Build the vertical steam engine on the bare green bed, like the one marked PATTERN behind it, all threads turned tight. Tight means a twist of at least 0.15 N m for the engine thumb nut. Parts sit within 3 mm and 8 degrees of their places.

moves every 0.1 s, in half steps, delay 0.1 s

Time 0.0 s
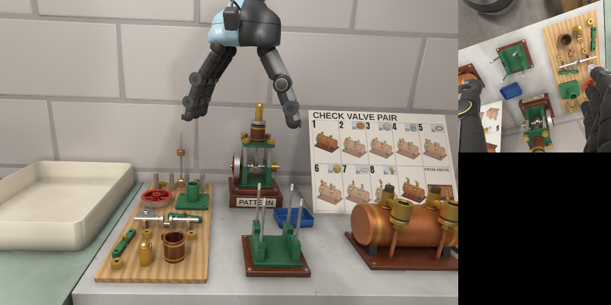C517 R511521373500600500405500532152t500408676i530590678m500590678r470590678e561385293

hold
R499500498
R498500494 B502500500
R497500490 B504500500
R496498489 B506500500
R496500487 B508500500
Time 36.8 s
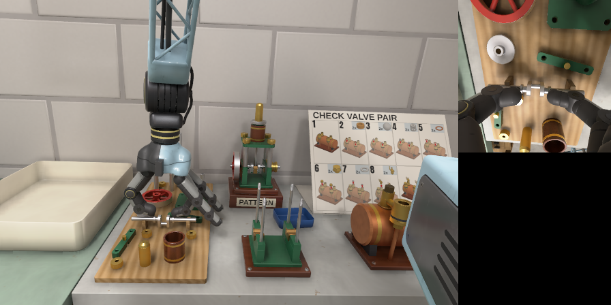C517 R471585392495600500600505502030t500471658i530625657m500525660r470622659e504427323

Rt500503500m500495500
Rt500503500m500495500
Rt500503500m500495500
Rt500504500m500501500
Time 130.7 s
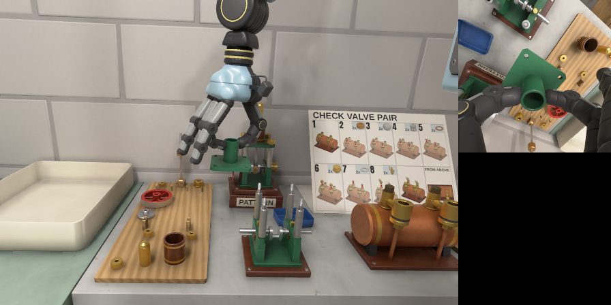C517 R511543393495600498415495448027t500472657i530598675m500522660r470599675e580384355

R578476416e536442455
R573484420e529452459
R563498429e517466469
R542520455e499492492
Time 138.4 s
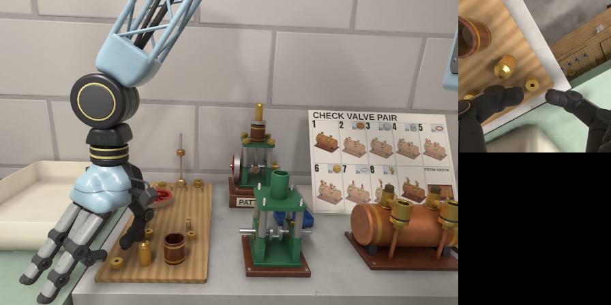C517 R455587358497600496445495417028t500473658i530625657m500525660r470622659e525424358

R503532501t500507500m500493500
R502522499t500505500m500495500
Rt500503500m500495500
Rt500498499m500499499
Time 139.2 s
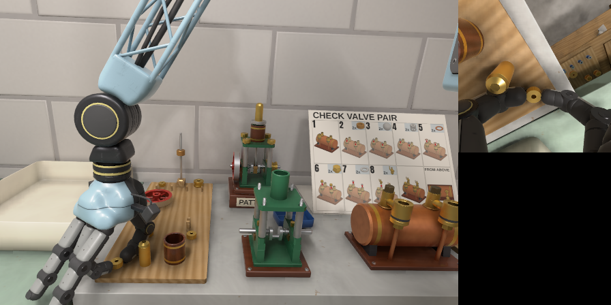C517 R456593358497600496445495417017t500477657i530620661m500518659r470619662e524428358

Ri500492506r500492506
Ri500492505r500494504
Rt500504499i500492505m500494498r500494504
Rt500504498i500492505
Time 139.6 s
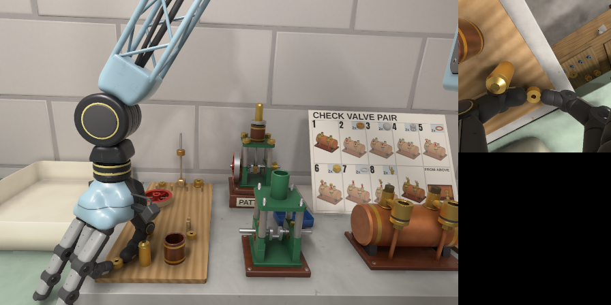C517 R456593358497600496445495417017t500478658i530610668m500518660r470610669e524428358

R500482500i500492505r500495503
R500450500i500492504
R502422499i500492504r500497502
R502410499t500504499i500493503m500494498r500497501
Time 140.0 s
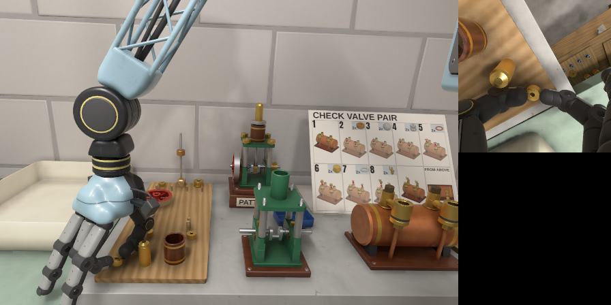C517 R456586358497600496445495417015t500478657i530600673m500516659r470604672e526421357

R511410503499504498500r500498501
R525412507499514498500t500505498m500494497r500498501
R552424513500532500500i500499501m500493497r500497502
R581440522500548500500
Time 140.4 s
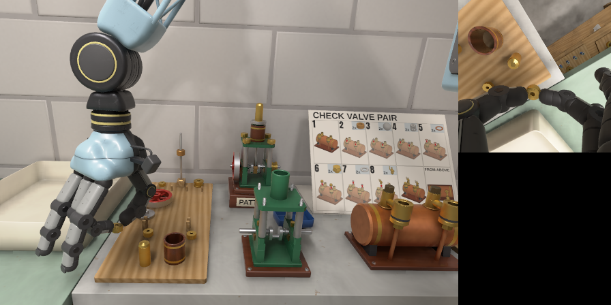C517 R459568359497600497439495421014t500478658i530595676m500516660r470602674e534405354

R602456528498558501500r500499500
R606462529498564501500
R606464529497564499500
R605462527499564498500r500497501
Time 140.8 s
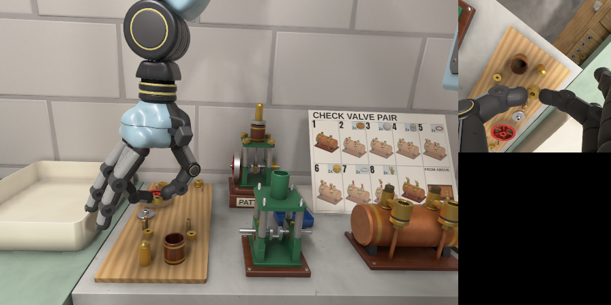C517 R480558364495600498412494454014t500478658i530594676m500516660r470600674e545389350

R606464529499564498500
R606462529500562500500r500496502
R606462529500562500500
R606462529499564498500
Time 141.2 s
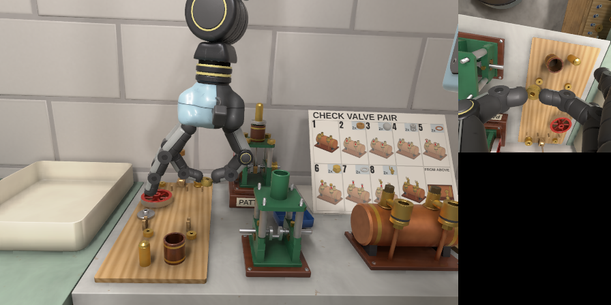C517 R502550370494600501400494498014t500478658i530594676m500516660r470596676e556377345

R606464529499564498500
R606464529499562498500
R606466529500562500500
R606474529500562500500
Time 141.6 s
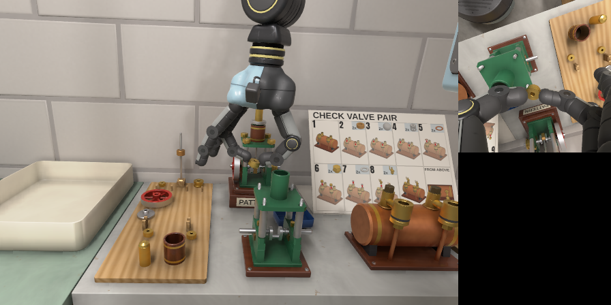C517 R524543377495600503410495543014t500478658i530594676m500516660r470595676e567368339

R585502523500552500500
R550546513499530498500
R519572507499512498500
R503568503
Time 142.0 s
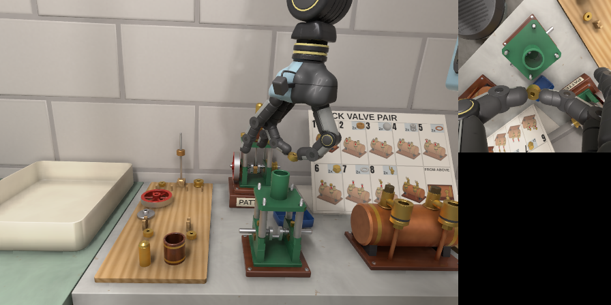C517 R539546380496600504427495569014t500478658i530594676m500516660r470595676e568372343

R500544500
R501518497
hold
hold
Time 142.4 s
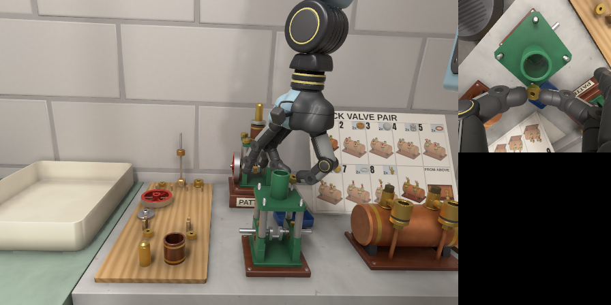C517 R539554381497600504428495569014t500478658i530594676m500516660r470595676e565376346

R498498501493500492500
R498498501489500485500e488512508
R497498503485500480500
R499498503485502480500
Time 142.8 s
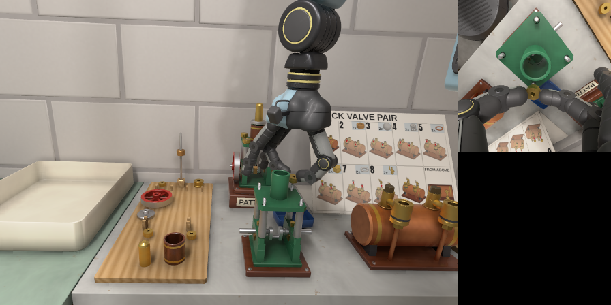C517 R539554381504600499428504569014t500478658i530594676m500516660r470595676e563378348

R498498501486502483500
R498500501490500489500
hold
R501498502499500498500
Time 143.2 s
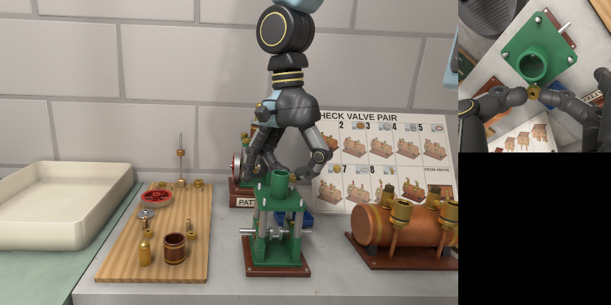C517 R539554381514598490429517568014t500478658i530594676m500516660r470595676e560381349

hold
hold
R500502500
R499506498
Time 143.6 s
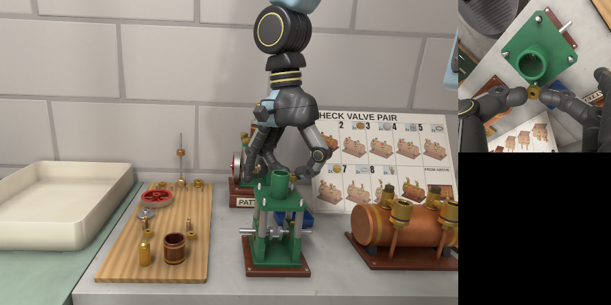C517 R539554381514598490429517569014t500478658i530594676m500516660r470595676e560381349

R501510497
R502510499502498499500
R500510500
R500508500500500500500
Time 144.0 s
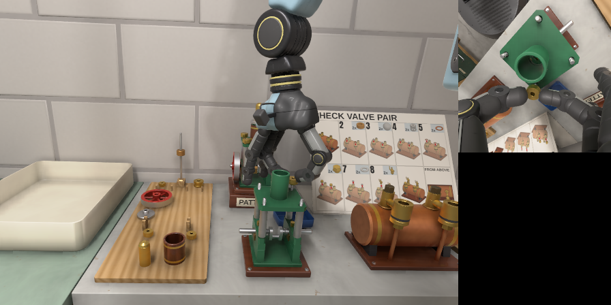C517 R539556381515598491429517568014t500478658i530594676m500516660r470595676e558382350

R500508500
R500510500
R500510500
hold
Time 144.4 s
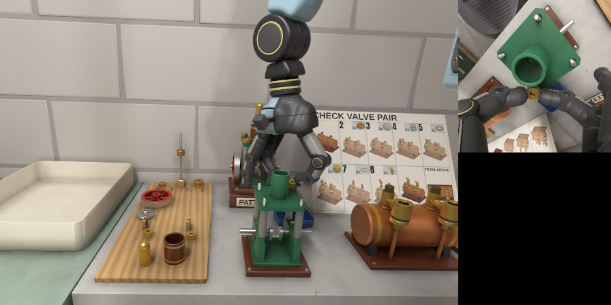C517 R539558381515598490429517568014t500478658i530594676m500516660r470595676e558383351

R500500500
hold
hold
Rt500506497m500494498r500499500
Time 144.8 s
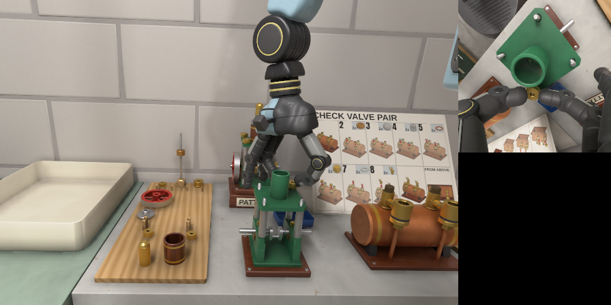C517 R539558381515598490429517568014t500478658i530594676m500515660r470594677e558383351

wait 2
Rt500503499m500497499
R500500500503500503500t500501500m500499500
R501504497505500509500t500499500m500501500
R503506497509500516500
R503508497512500519500t500498500m500502500
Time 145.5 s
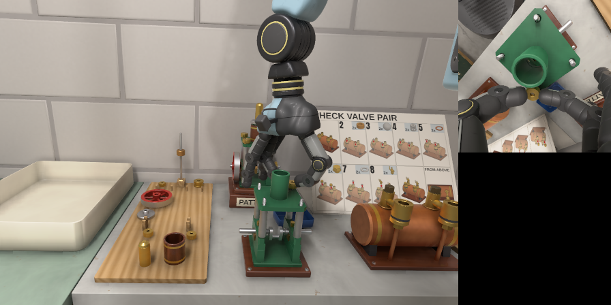C517 R539558381509599494428511569015t500478657i530594676m500516660r470594676e561382350

R504510501512500519500
R504510520508500512500t500495501m500504500
R503506535t500495501m500504500
R480502511t500496500
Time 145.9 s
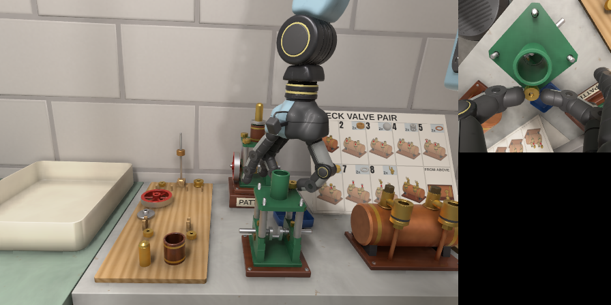C517 R540559384500600500428500569025t500472659i530594676m500520660r470594676e565382351

R462500472m500501500
R479498448
R518498457t500505498
R551500494t500504499i500510495m500501500r500510495
